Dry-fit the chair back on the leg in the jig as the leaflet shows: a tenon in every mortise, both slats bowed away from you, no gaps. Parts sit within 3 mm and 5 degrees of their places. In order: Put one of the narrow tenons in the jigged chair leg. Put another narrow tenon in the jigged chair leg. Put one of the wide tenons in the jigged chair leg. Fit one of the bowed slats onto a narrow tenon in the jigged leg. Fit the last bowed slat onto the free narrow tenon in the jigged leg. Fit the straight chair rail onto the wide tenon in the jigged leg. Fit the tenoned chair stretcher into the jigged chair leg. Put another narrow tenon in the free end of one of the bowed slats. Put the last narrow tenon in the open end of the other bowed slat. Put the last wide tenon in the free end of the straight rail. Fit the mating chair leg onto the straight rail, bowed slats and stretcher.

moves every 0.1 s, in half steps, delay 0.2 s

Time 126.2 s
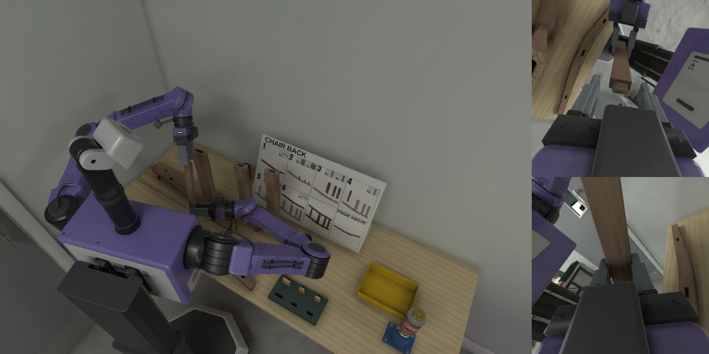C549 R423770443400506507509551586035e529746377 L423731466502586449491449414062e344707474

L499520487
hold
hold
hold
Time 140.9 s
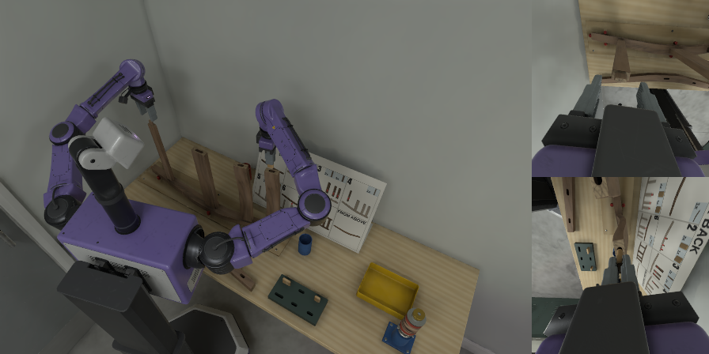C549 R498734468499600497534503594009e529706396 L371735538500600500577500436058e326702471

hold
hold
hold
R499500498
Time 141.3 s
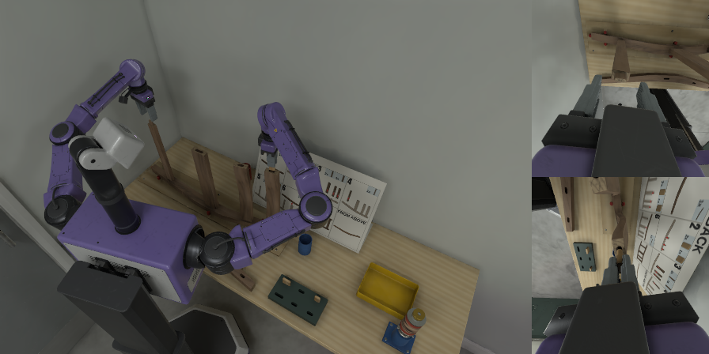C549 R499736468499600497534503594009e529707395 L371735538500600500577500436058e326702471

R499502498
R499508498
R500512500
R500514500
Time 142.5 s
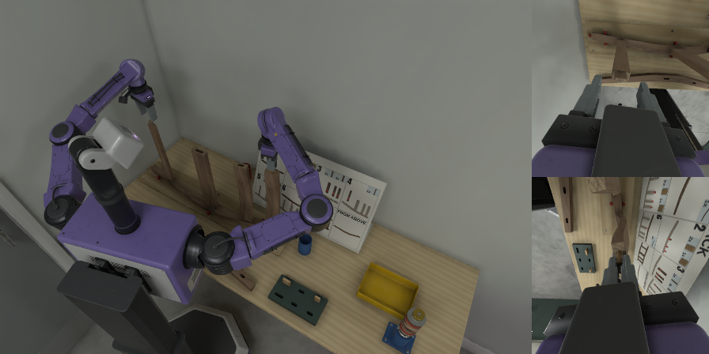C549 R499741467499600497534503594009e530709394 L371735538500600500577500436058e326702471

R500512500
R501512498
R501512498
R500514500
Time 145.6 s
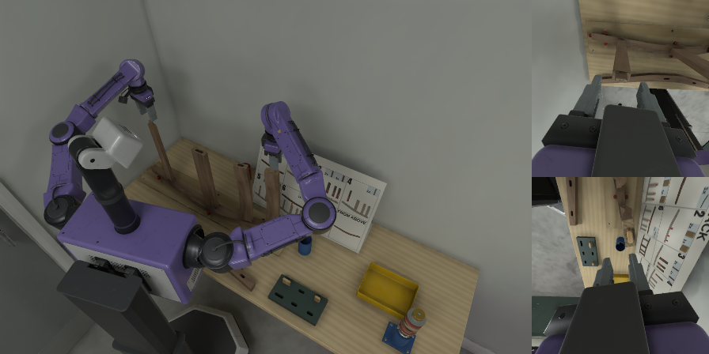C549 R505731456499600498534502594028e533705383 L371735539500600500577500436058e326702471

R553602386
R549604391501506498500
R547606393500508500500
R549608393500508500500
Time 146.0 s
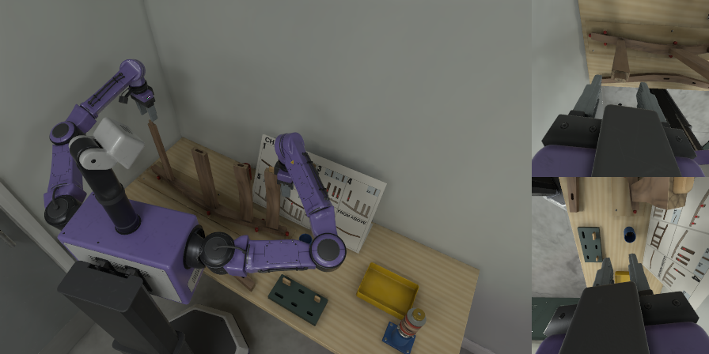C549 R515748436499600499536501593028e535714358 L371735538500600500577500436058e326702471

R549610393500510500500
R551610394500510500504
R548612397500510500500e440510389
R547612401501510498497
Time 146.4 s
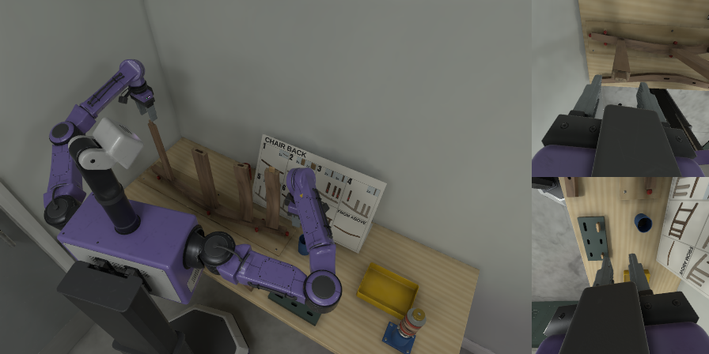C549 R522764420499600499540501592028e530718340 L371735538500600500577500437058e326702471

R546614403501510498500
R546616403501510498500
R545620407501510498500
R543622413500510500500
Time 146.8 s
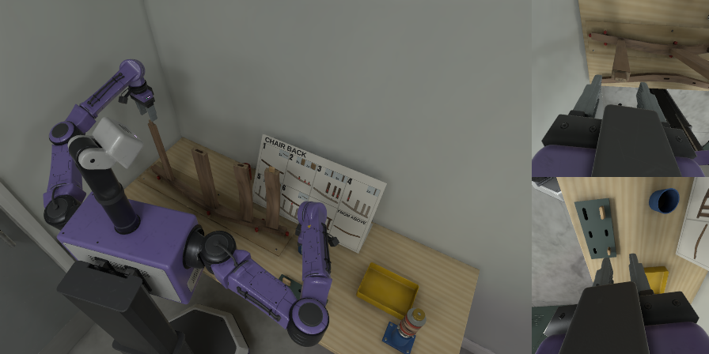C549 R531784403500600500546500589029e519720322 L371735538500600500577500437058e326701471

R539628422500510500500
R534634431501508498500
R525630449501508498500e499522502
R516616467
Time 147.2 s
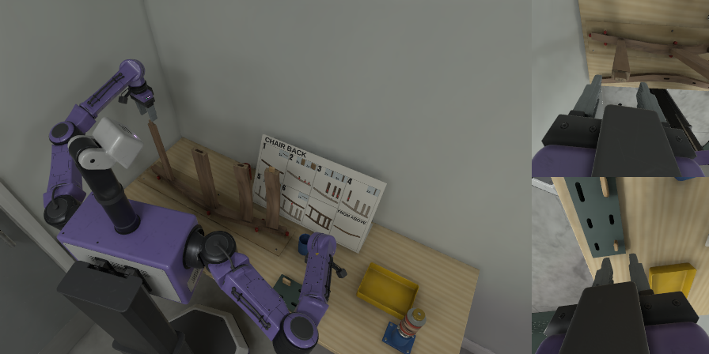C549 R538806388499600500551501586029e512723314 L371735538500600500577500437058e326701471

R509584484
R504550495
R500522500
hold
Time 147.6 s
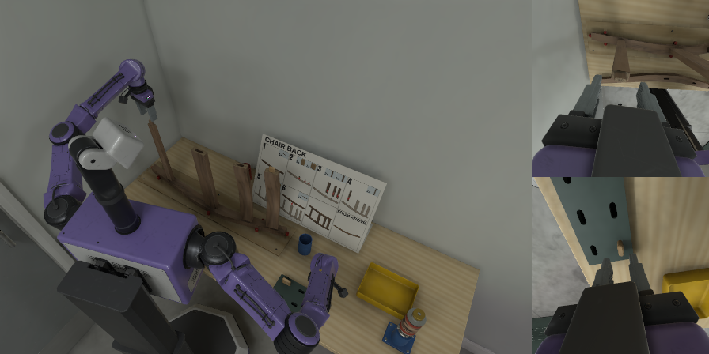C549 R541826383500600500553500585029e513727316 L371735538500600500577500436058e326702471

hold
R500500500
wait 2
R500518500
R499534502
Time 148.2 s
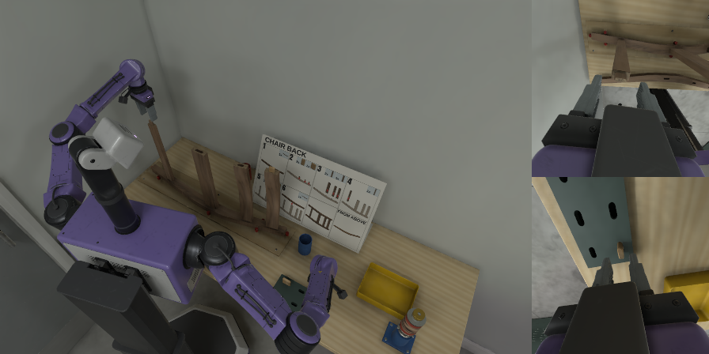C549 R541827383500600500553500585029e513728316 L371735538500600500577500436058e326702471

R501544502
R502542501500502500500
R500538500
R500534500
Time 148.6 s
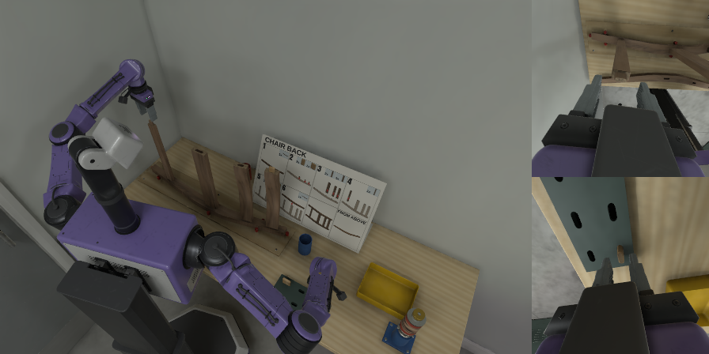C549 R541831383500600500553500585029e515729318 L371735538500600500577500436058e326702471

R499524498
hold
hold
hold
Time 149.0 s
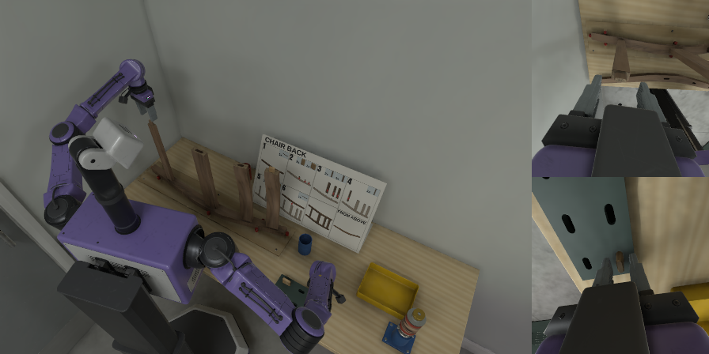C549 R541838383500600500554500584029e516732321 L371735538500600500577500436058e326702471

R500500500500500500471
hold
hold
hold
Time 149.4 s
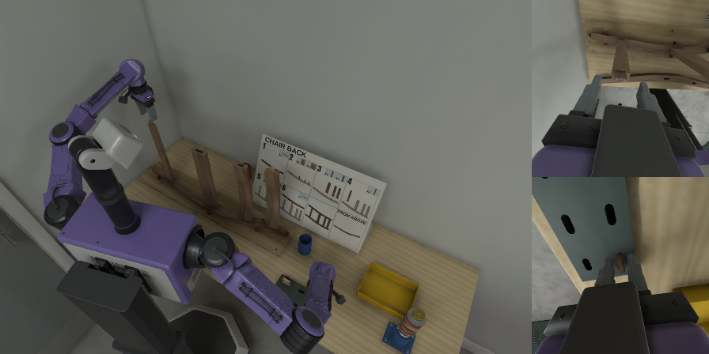C549 R541838383500600500554500584010e516732321 L371735538500600500577500437058e326702471

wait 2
R500492500
R500480500
R500462500
R498444501
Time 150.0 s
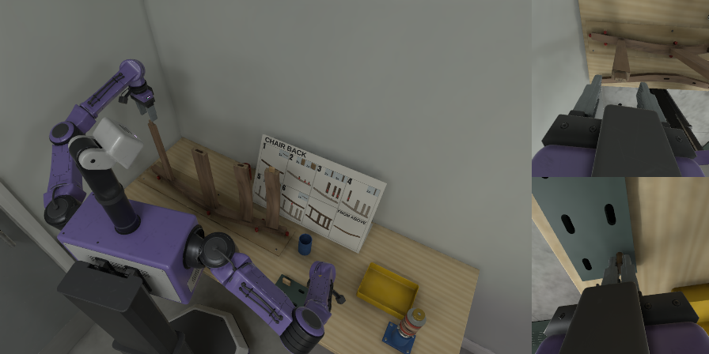C549 R541837383500600500554500584009e516732321 L371735538500600500577500437058e326702471

R493412509
R484384518
R472368534
R459366549
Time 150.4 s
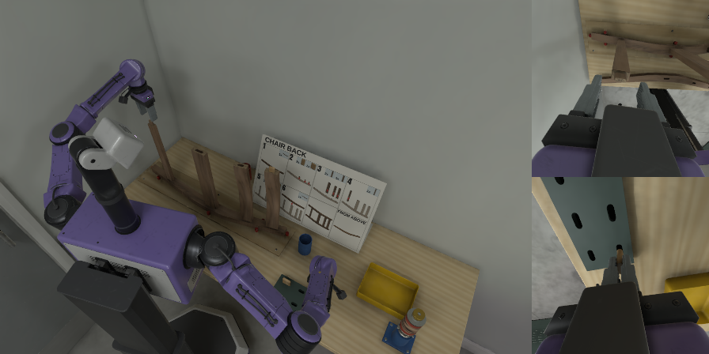C549 R540823384500600500554500584009e513727316 L371735538500600500577500436058e326702471

R449372562
R442378571
R436382580500498500500
R430386586
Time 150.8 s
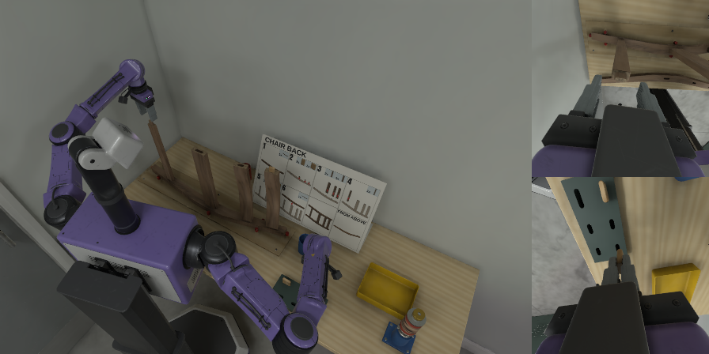C549 R532800394501600500554500584009e512723315 L371735538500600500577500437058e326702471

R427390589499496502500
R426394591499494502500
R426398591499492502500
R426400591499492502500
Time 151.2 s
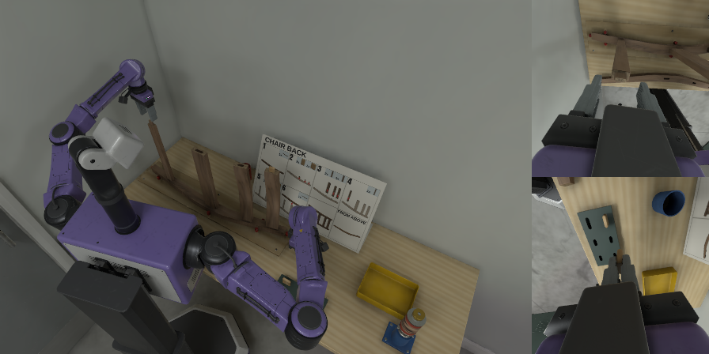C549 R520781409501600500552499585009e521722325 L371735538500600500577500437058e326702471

R426400593499492502500
R426400593500492500500
R423402595500492500500
R423402597502492501500
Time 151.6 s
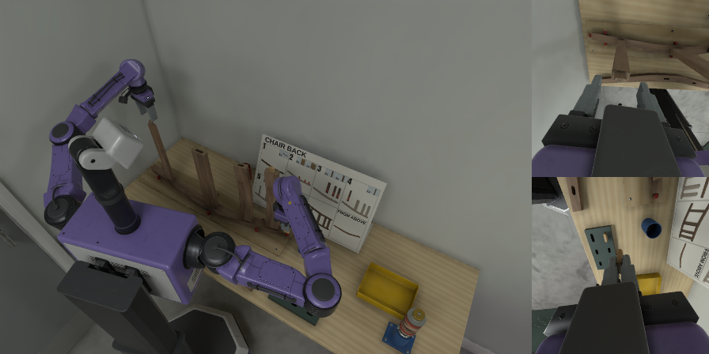C549 R508764424501600500548500588009e532719345 L371735538500600500577500436058e326702471

R422402599501490502500
R422402600501490502500e498446647
R420404600500490500500
R420408600500490500500
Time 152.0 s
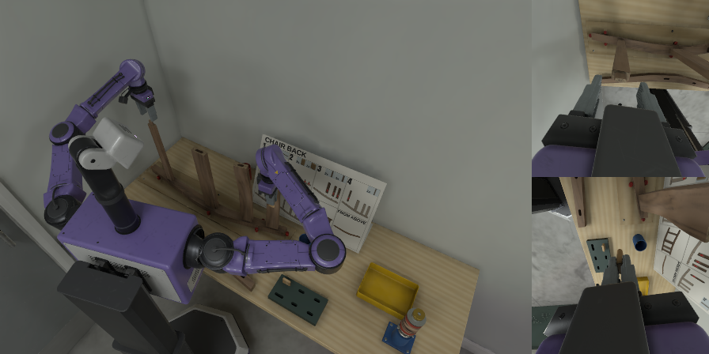C549 R497749439500600500544500590009e535712363 L371735538500600500577500437058e326702471

R419412602502492501500
R419416602502492501500
R418428606502492501500
R418446606
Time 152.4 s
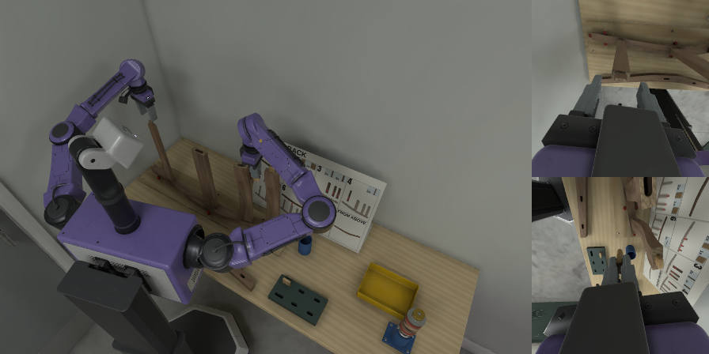C549 R481732459501600499538500592009e528699393 L371735539500600500577500437058e326701471

R431490591502494501500
R447534568
R472550540
R491542516
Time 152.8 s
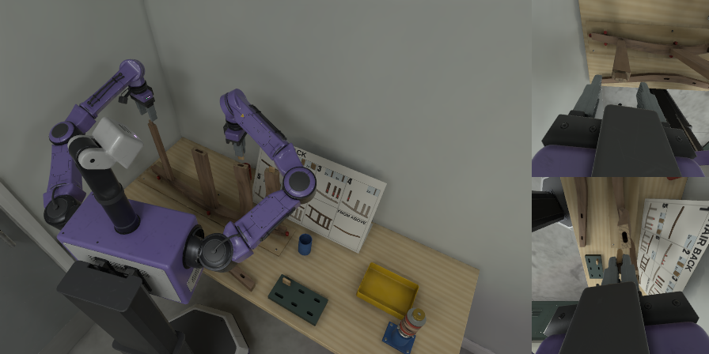C549 R469728475501600499535500594009e517694410 L371735539500600500577500437058e326701471

R501522504
hold
hold
hold
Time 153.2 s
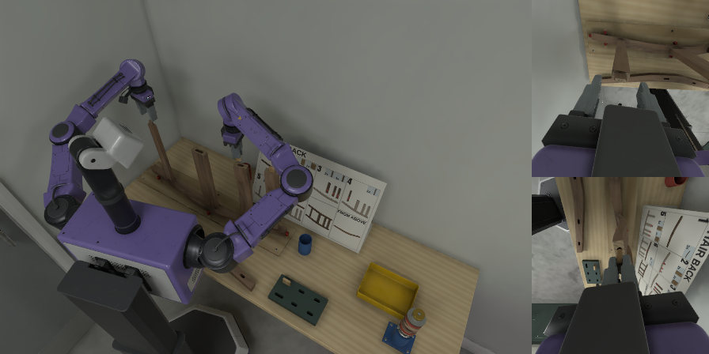C549 R468733477500600500535500594009e517697412 L371735538500600500577500436058e326701471

hold
hold
hold
R501500498
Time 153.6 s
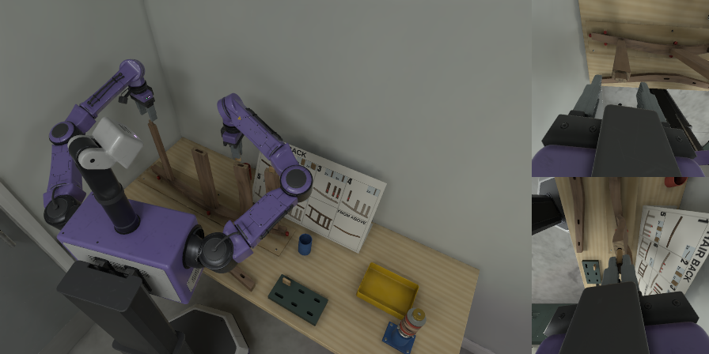C549 R468733477500600500535500594009e517697412 L371735539500600500577500436058e326701471

R501500498
hold
hold
R507512496
R513522491
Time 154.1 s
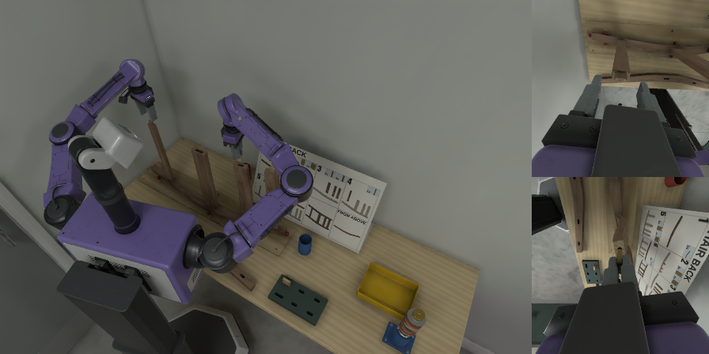C549 R468733477500600500535500594009e517697411 L371735538500600500577500437058e326701471

R513522491
hold
hold
hold
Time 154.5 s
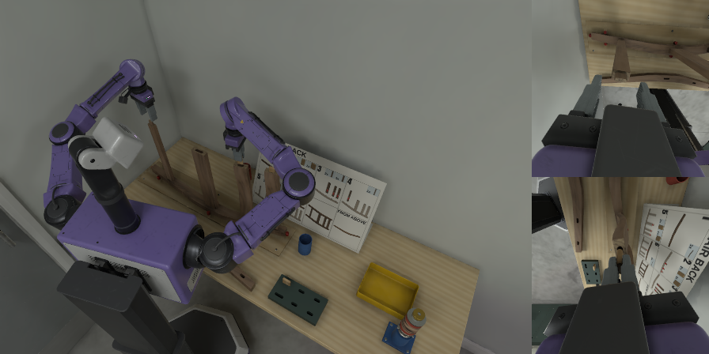C549 R470736475500600500535500594009e519699410 L371735538500600500577500436058e326701471

hold
hold
hold
R500500500
R499502502
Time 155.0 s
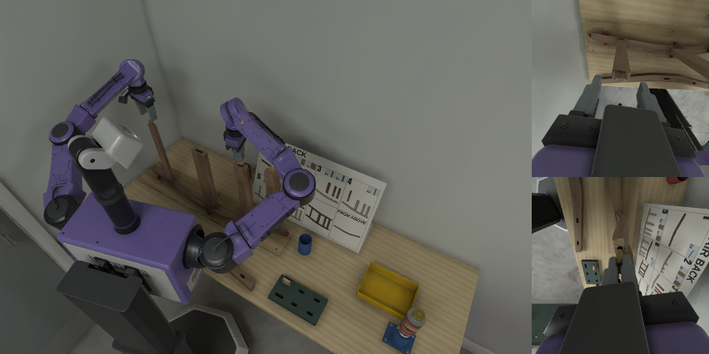C549 R470736475500600500535500594009e519699410 L371735538500600500577500436058e326701471

R499506502
R500510500
R500512500
R501514498
R500514500
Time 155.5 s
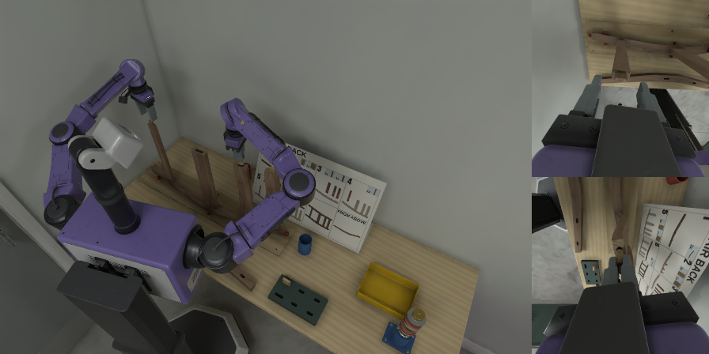C549 R469737476500600500535500594009e519700410 L371735538500600500577500436058e326701471

R500514500
R500514500
R500514500
R501512498
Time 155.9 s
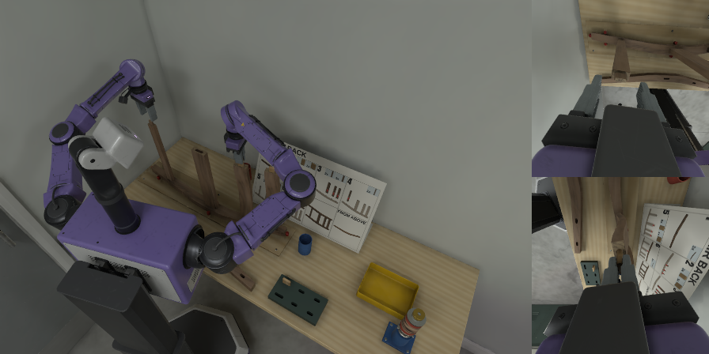C549 R470740476500600500535500594009e519701410 L371735538500600500577500437058e326701471

R501512498
R501514498
R500514500
R500514500
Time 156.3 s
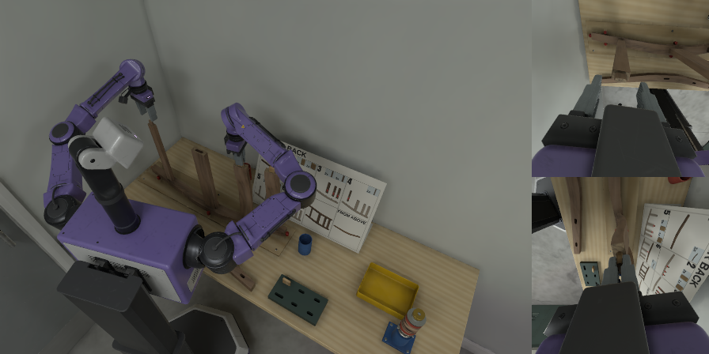C549 R470742476500600500535500594009e520702410 L371735538500600500577500436058e326701471

R500512500
R500512500
R500512500
R500514500
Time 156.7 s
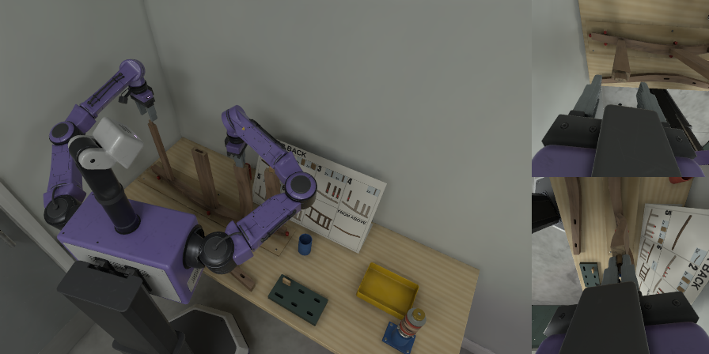C549 R470744476500600500535500594009e520703410 L371735538500600500577500436058e326701471

hold
R501502502
hold
hold
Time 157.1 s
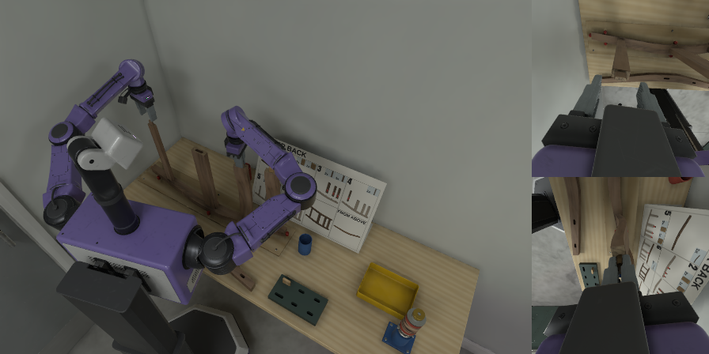C549 R469744475500600501535499594009e520703410 L371735538500600500577500436058e326701471

hold
hold
hold
hold
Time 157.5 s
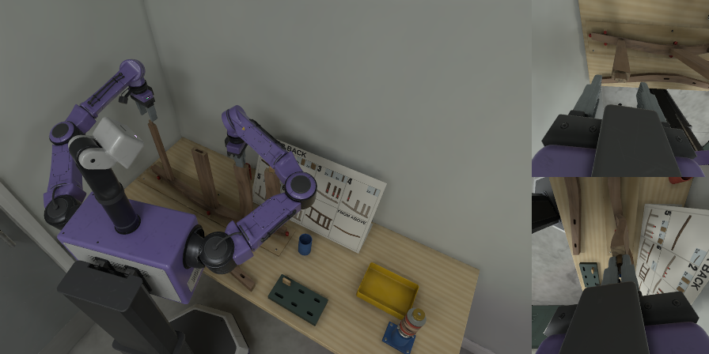C549 R470744476500600500535500594009e520703410 L371735538500600500577500436058e326702471

R500502500500498500519
hold
hold
R500498500
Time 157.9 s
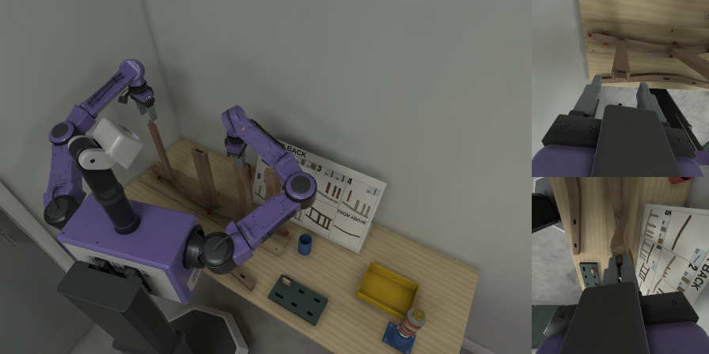C549 R470745476500600500534500594028e520703410 L371735538500600500577500436058e326701471

R500498500
hold
hold
R500492500
R500482500
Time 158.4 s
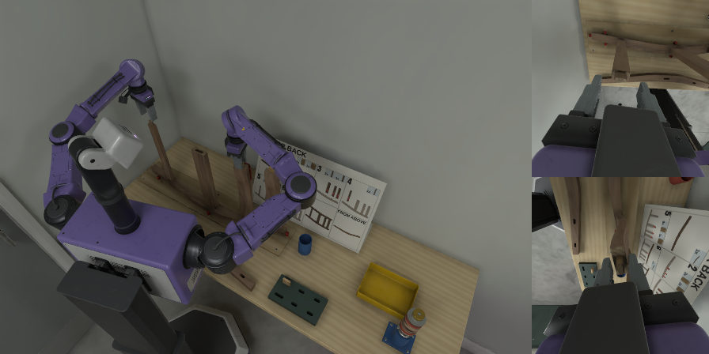C549 R470744476500600500534500594028e520703410 L371735538500600500577500436058e326701471

R500464500
R502446494500498500500
R511430470500480506500
R521428440501460513500
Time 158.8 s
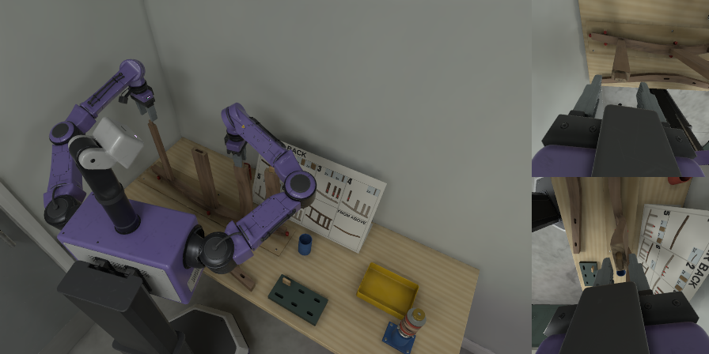C549 R470739476500600500534500594028e519701410 L371735538500600500577500437058e326701471

R534460408500442521500
R544504390503434526500
R547546384506426531500
R548570389509422534500
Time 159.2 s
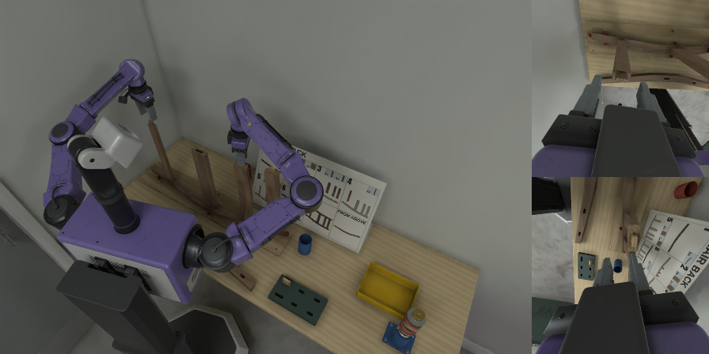C549 R474731463490600500505500600028e527700397 L371735538500600500577500436058e326701471

R548582395514418533500
R547586401518416532500
R546588405523414527500
R547590407528412525500
